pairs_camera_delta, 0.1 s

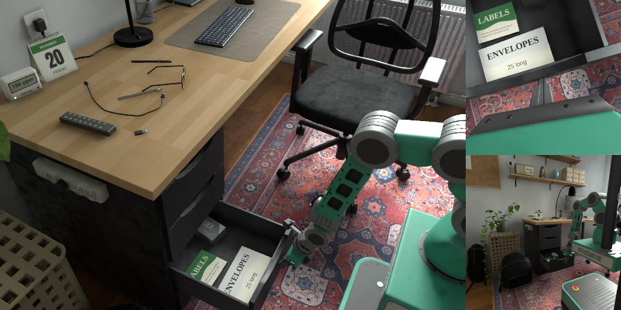R 168 368 1309, -31 58 75, 52 -56 65, 0. Camera 1229, 0 -75 -66

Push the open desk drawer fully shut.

position x=-56 y=-21 z=+22 rotation rx=+2.0 ry=-2.7 rz=+2.3 grip=+1
